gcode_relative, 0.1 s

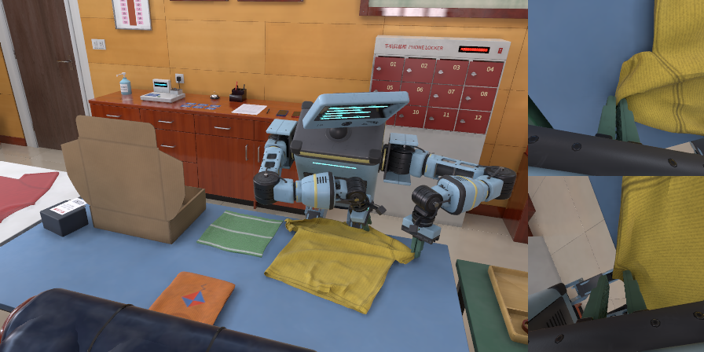R 282 158 784, -42 27 -86, 87 -14 -47, 22. L 408 328 781, 0 0 -100, -57 -82 -1, 4. Base. Camera 1572 163 1536, -87 -28 -41, -32 95 1

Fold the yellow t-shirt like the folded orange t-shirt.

T1 G91 G1 X-2.0 Y-0.2 Z0.9 A0.0 B0.0 C0.0 S21.8
T2 G91 G1 X0.0 Y0.0 Z0.0 A0.0 B0.0 C0.0 S0.0
